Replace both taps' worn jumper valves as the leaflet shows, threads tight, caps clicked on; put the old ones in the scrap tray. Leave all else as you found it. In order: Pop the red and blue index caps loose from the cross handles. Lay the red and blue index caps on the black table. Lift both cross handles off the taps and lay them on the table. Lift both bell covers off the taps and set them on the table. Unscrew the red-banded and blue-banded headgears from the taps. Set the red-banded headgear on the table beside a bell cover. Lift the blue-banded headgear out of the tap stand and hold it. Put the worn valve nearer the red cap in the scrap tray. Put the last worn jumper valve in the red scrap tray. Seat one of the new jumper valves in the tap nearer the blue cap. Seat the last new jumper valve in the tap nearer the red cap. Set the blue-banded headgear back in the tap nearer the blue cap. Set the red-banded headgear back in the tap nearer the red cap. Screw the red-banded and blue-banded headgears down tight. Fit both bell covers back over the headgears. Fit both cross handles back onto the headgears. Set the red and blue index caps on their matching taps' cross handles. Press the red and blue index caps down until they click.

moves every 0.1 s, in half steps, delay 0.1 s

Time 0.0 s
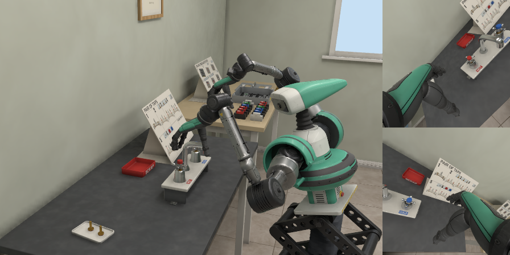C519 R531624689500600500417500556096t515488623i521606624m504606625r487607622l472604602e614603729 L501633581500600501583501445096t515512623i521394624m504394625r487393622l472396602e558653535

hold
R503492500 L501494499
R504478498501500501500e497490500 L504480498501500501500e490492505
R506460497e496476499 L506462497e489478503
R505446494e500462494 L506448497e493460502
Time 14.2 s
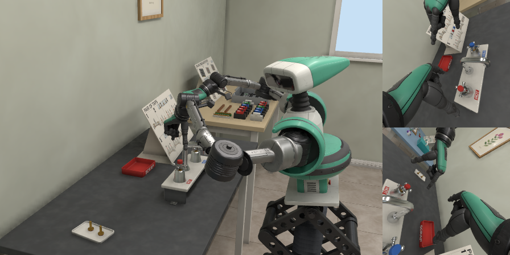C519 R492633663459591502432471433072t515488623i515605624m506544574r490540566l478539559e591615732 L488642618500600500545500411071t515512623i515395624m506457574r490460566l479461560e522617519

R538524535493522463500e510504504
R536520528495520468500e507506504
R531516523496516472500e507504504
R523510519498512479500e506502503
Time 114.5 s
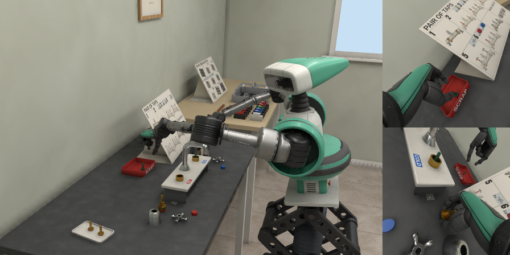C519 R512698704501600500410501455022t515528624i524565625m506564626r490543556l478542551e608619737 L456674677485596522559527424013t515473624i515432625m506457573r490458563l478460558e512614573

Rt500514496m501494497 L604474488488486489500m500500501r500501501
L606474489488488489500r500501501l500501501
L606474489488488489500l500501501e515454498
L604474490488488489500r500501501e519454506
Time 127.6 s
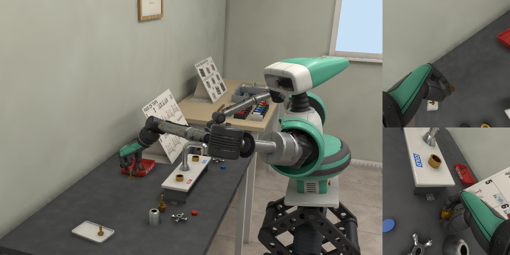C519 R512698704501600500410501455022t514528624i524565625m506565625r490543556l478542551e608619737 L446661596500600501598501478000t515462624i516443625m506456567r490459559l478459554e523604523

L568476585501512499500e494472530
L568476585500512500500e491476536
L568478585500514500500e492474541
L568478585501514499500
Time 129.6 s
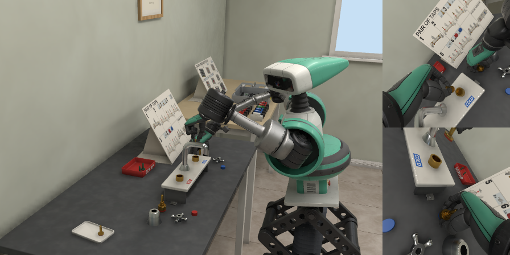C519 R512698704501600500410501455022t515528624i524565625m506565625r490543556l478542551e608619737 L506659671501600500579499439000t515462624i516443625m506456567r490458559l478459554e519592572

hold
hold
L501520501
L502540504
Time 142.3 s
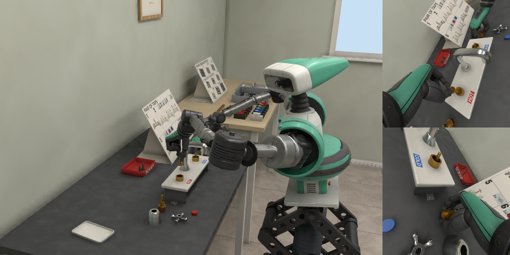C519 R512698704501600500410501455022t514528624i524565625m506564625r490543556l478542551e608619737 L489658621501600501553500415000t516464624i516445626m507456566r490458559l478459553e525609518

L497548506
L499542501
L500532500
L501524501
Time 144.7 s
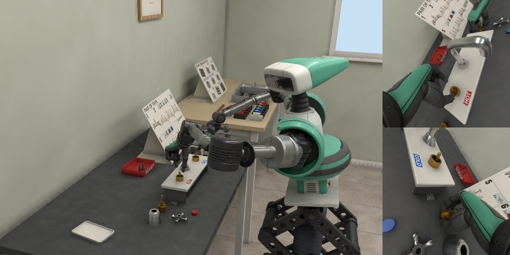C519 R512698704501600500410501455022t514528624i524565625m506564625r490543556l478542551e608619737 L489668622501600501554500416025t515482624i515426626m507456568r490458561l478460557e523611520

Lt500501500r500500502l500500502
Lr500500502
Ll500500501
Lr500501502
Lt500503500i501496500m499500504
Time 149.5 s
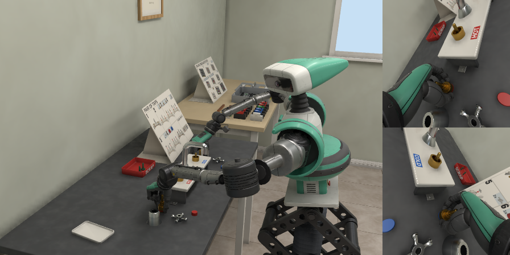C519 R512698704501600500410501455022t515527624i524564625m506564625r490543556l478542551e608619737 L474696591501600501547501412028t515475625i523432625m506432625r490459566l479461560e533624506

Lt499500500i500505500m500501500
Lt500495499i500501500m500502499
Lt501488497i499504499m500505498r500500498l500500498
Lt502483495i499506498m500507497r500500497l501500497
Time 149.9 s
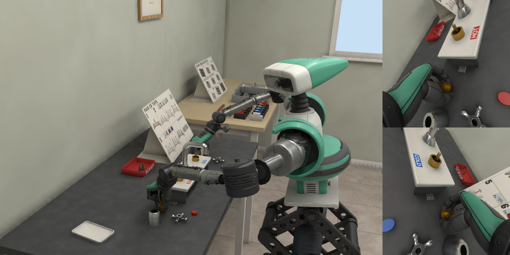C519 R512698704501600500410501455022t515527624i524564625m506564625r490543556l478542551e608619737 L474696591501600501546501411025t515474625i524435626m506434626r490459566l479461560e533624506

R500496500 L501496499
R500482500500494500500e507508501 L500488500i499508498m500508498r500500497l501499497
R501466499500482500500e507510501 L501476501500498500500t501485496m500508497r500500497
R501454493501452499500e490512499 L503466506500486500500m499509497l500500498
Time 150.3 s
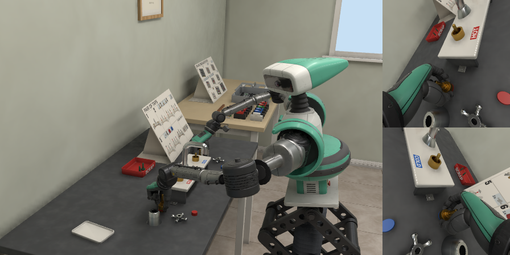C519 R512696704501600500411501454022t515527624i524564625m506564625r490543556l478542551e609620737 L474695591501600501546501411022t516472624i524435626m506434625r490460563l479461556e534624506

R498444485501422501500e469504496 L506460511500472500500i499509497r500500497l500500498
R495440470499404501500 L511452524497456500500t501483495l500500498
R490438458500396500500 L517442538497442500500r500499497l500499498
R490440449500390500500e398488469 L523438549500436500500t501482495l500499498
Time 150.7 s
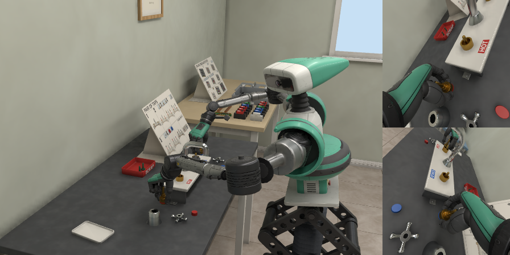C519 R512685701501600501445501417022t515527624i524564625m506564625r490543556l478542551e603621736 L475687593501600501563500422022t516472624i524436625m506435625r491460559l479460554e535621505

R489442444499390499500e391482456 L525438553500434500500r499499498
R488444440499390499500e387482442 L525440556499434501500e450460557
R488448437501390499500e390482431 L526442557499434501500e448454574
R489454438501390499500e399476420 L529444560500430500500r500499499l500499499e444452590
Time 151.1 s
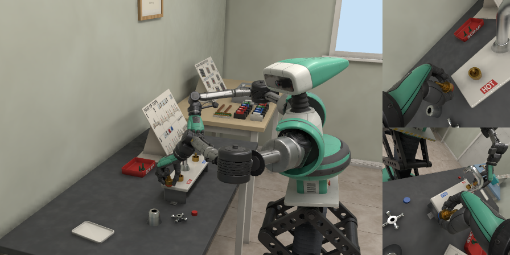C519 R509673689500600500523500403022t515527624i524564625m506564625r490543556l478542551e581618728 L480674604501600501592500461021t516472624i524436625m506435625r490459557l479459552e528615513

R491462442501388499500e407474412 L532450560500426500500e448454610
R491472448503388500500e423478412 L529464557499424499500e454460618
R493486452503390500500e436474413 L526480551499422499500e462474620
R493506463504394498500e452466420 L520502537499432499500e471490602
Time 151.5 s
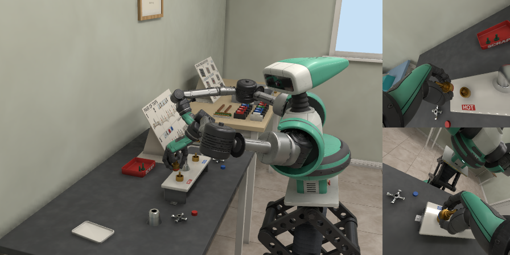C519 R507665677500600499587500451022t515527624i524564625m506564625r490543556l478542551e562613710 L486664616500600502599500514021t516472624i524435625m506435625r490458556l478458551e517606534

R493522475504402498500e469466433 L514520524499446499500e480504574
R498522485503432500500e483480462 L507522510499464499500e490512543
R500508494501470501500 L503508503e496504516
L503502500e500498503
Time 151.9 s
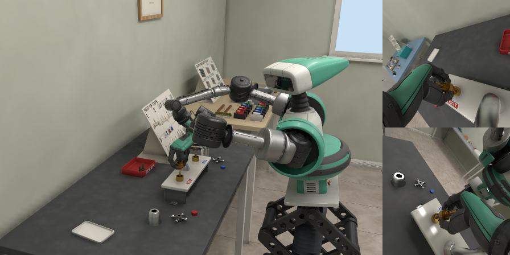C519 R506668671501600500599499517022t515527624i524564625m506564625r490543556l478542551e554607698 L489667622500600502585499553021t516472624i524436625m506435625r490458556l478458551e513606551

hold
hold
L500500500
L500500500
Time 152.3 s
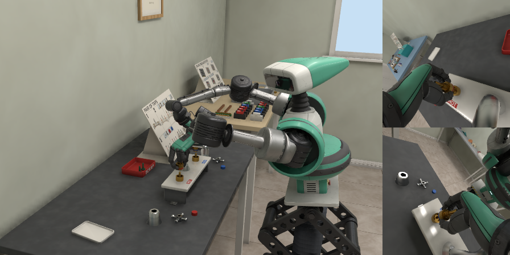C519 R506668671500600501598500520022t515527624i524564625m506564625r490543556l478542551e554607697 L489667622500600501585499553021t516472624i524436625m506435625r490458556l478458551e513605551

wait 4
L501498499
hold
Lt500483495i498509497r500499500
hold
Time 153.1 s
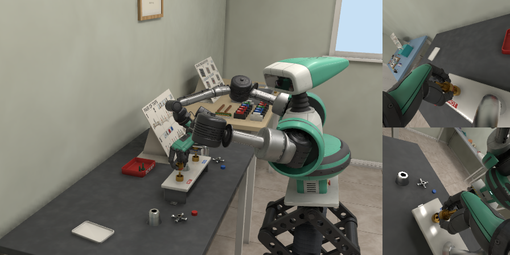C519 R506668671500600501598499520022t515527624i524564625m506564625r490543556l478542551e554607697 L489667622500600501585499553021t516472624i524436625m506435625r490458556l478458551e513605551

hold
R503504497t502519495i498490497m500492497 L500502500t501480494i498510497m500510496
R504508498t503531488i497484494m500486494r500500501l500500501 L500508500t502476492i498512496m500512495
R503512500t504535485i497481493m500484492 L500514500t502475492i498513496m500513495
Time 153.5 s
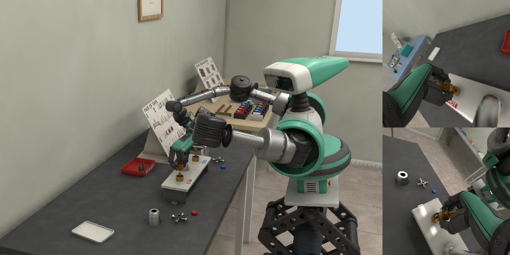C519 R506669671500600501598499520022t515528624i524564625m506564625r490543556l478542551e554607697 L489668622500600501585499553021t515472624i523436625m506435625r490457556l478458551e513606551

R501516499t504535485i497480492m499482492r499500500 L501516501
R501518499t504534486i497480493m499483493 L501516501
R500518500t503531488i497482494m499484494l501500499 L501516499t501477492i499512496m500512495
R500516500t502527491i497484495m500487495r500501499 L501516499
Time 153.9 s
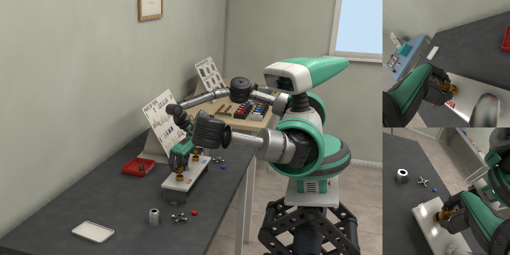C519 R506673671500600501598499520021t515528624i524564625m506564625r489543556l478542551e554609698 L489672622500600501585499553021t515471624i523436625m506435625r490457556l478458551e512607552

R501512499500502500500t502522493i498487496m500489496 L501512499501502501500t501479493i499511497m500511496
R500506500500512500500t501517495i498489497m501492497 L500506500501512501500
R499502499500528500500t501513496i499491497m501494497 L503502500500526500500t502480494i498510497m500510496
R499500499500560500500t501511498i499493498m500495498e508506515 L501498501500560500500t502481494i498509497
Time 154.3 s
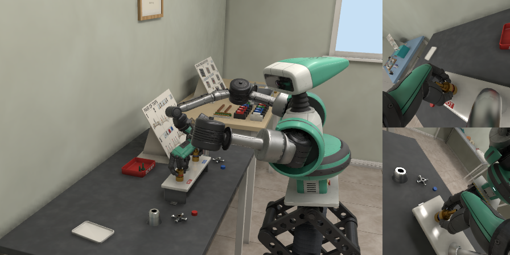C519 R506675671501600501599499513022t515528624i524565626m507564626r490543556l478542551e554611698 L489674622500600502588499548021t514471624i524436625m506434626r490457556l478458551e512609551

R497502500500590500500t501509498i499493498 L501498499501590499500t502483495e519498417
R499500501500604500500t501515496i498491497m499492497 L501500499501604499500i498508497m500510496
R500500500499608501500t502518494i498489496m500490496e542502563 L503500497500608500500e532512401
R500502500499608501500t502520494i498488496m500489496 L503500497501608501500t501481494i498509497
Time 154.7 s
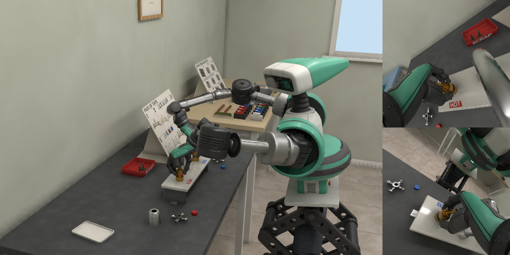C519 R506675671501600502591500459022t515528624i524565625m506565626r490543556l478542551e557612704 L489674622501600501600499494021t515472624i524436625m506435625r490457556l478458551e516609536

R499500501499606501500t502523493i498487496m500488496e564494570 L503500497503606500500t501478493i499511497m500511496e533512427
R499500501497596500500t503527490i497485495m499486494 L501500496501596499500t501476491i499513496m500512495
R500500503499586501500 L501500496501584499500t501475491i498513496m500513495e516508471
R501500501499582501500t502525492m499488495 L500500497501580499500t501477492
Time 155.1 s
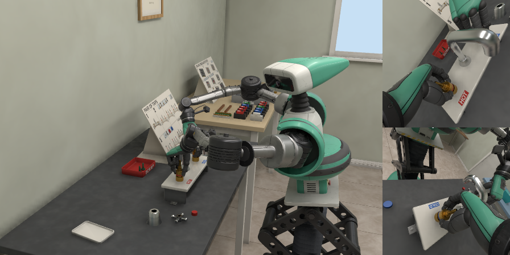C519 R506675671502600501529500404021t515528624i524565625m507564625r490543556l478542551e569611718 L490674621500600500561500421021t516471624i524435625m505434625r490457556l478458551e522611521

R501500501499580501500t502524492i498486496 L500500497501580499500
R500500500500580500500t502523492 L499500499501578499500e488538510
R500502500500584500500t502521493i498488496m499489496 L499500499501582499500t500478493e480556522
R500502500500588500500t502519495i498489497m500491497 L499500499500588497500
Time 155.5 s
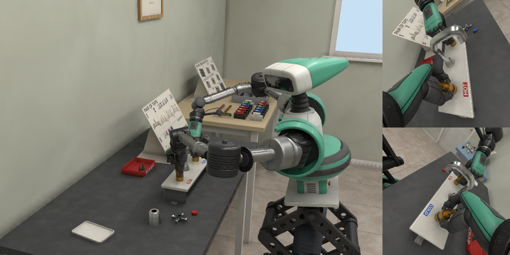C519 R506676671502600501477501403021t515528624i524564625m507564625r490543556l478542551e582609727 L489674621500600500514500401021t516471624i523435625m505435625r490457556l478458551e522616520

R500502500499586501500t502516495i498491497m500492497 L499500499500588497500t500479493i498512496m501512495
R500500500499572501500t502515496e524436486 L500498500500574497500
R501502499500560500500m500493498 L500498500500562497500t500480494i498511497m500511496
R501502499501558499500t502519495i499490497m499492497 L500498500500558497500
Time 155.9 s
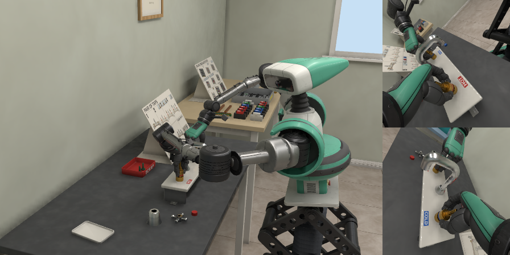C519 R506676671501600500425501434022t515527624i523564625m507564625r490543556l478542551e591598728 L489674621500600500454500411021t516471624i523436625m506434625r490457556l478458551e516624529

R501502499501556499500t502523493i498489497m499490496e491430454 L500498500500556500500
R501502499501556499500e492462471 L499498501500556500500
R501502499500556500500t503522493e491496492 L499498501500556500500t500482494i499510497m501510496
R501502499500556500500t504521494e488518508 L499498501500554500500t499483495i499509497
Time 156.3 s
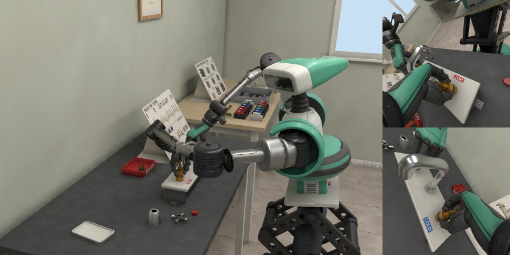C519 R506676671501600500404501471022t513528624i523564625m506564625r490543556l478542551e590585720 L489674621501600501421501438021t516471625i523435625m506435625r490457556l478458551e512625540

R501502499501568499500e476538514 L499500501499568501500t499484495m500509496e488488568
R501502499501590499500t504520494m500490496e455552507 L497500500499590501500
R500500500500604500500e436542484 L496498502499602501500e494486592
R501500499500608500500t504518495i499490497 L496498502499606501500t500481494i498510497m500511496e500464585
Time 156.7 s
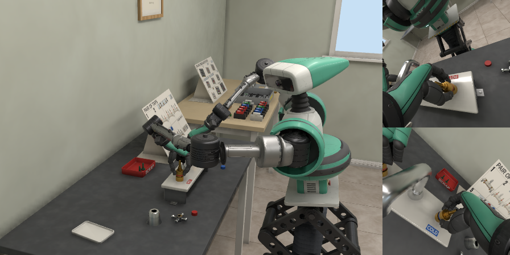C519 R506676671501600500405501532022t514528624i523564625m506564625r490543556l478542551e585591722 L489674621500600501400500496021t515471624i524435625m506434625r490457556l478458551e510624554

R500500497501610499500t503518495m500491497 L496498502499608501500t500479493i498512496m500512495e507446575
R500500497501610499500 L497498500499608501500t500477492i498514496m500514495e509454558
R501500496501580499500t503517495 L497498500499580501500
R501500496503536497500 L497498500499536501500
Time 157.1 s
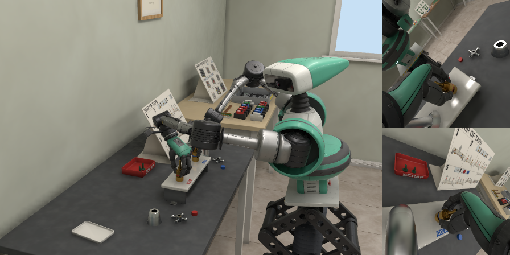C519 R506675671499600499449500586022t514527624i524564625m506564626r490543556l478542551e569593710 L488674621500600501422499562021t515471624i524435625m506434625r490457556l478458551e511616569

Rt503516495 Lt502478492i498512496
R501498499500502497500i498491497 Lt502480494m500513495
Lt502481494i498511496m500512495
Rt503518495i498490497 Lt502483495i498510497
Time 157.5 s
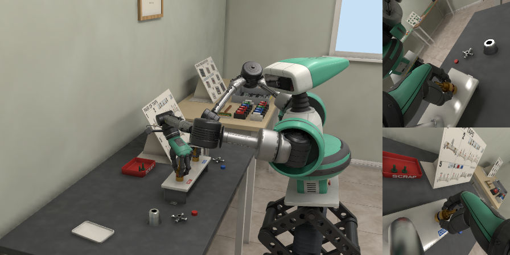C519 R506675671500600501464499593022t515527624i523565625m506564626r490543556l478542551e566593707 L488674621500600501433500574021t514471624i524436625m507434626r490457556l478458551e511615571

R500498497500498500500t501509498i500495499m500496498 Lt501492498i499505499m500506498
R500496497500496500500t499500500i501500500m500501500 L497496500499496501500t500500499i500500501m499500500e503492500
R499496499500490500500t500499500i500501500 L497496500499488501500t500501500i500499500m500499500e501492501
R499496499500484500500t500498500i499501500m500501500 L497496500500480500500t500501500i500499500m500499500
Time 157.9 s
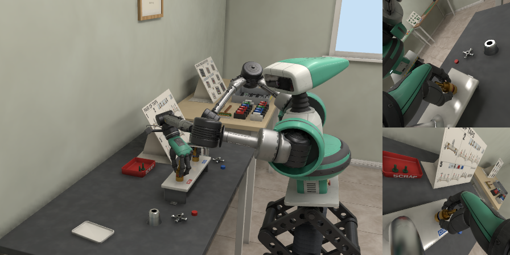C519 R506675671500600501461499592024t515527624i524566626m506566626r490543556l478542551e566593707 L488674621500600500431500573024t514472624i525434626m506432626r490457556l478458551e511615571

R500498500500458500500t500498500i499502500m500502500 L500498500501456501500t500502500i500498499m500499499
R500500500499422499500t500497500i500503500m500503500e551496550 L501498499501422501500t500503500i500497499m500498499
R503500500499400499500t500496500i500505500m500506499r500499502l500499501 L503500500500400500500t501505500i499495499m500497499r500500503l500501501
R503500500500394500500m500504499r500498506l501498505e578516569 L503500500500394500500i499496500r500501504l501502505e497504432
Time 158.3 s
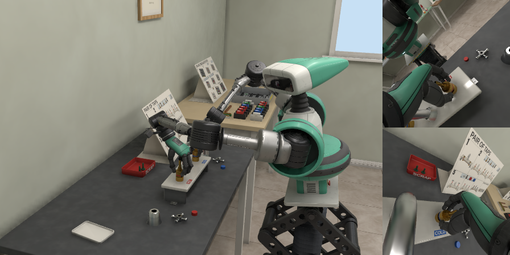C519 R505675671501600500427501568030t514524624i523569626m506569626r490543556l478542551e572593713 L488674621500600500407500537029t514475624i525431625m506429626r490457556l478458551e511616567

R503502500499394501500t500499500i500502500r500499504l500498504e578542572 L503500497500394500500i499498500m500499500r500504505l500501504
R501500501499396501500r500497504l500499506 L503500497501394499500m500501500r500502505l500501503
R502500504499404501500r500498504l500499504 L503500497501402499500r500500504l501502503e512496408
R500500503499414501500l501499504 L503500497501414499500r500499503l501502503
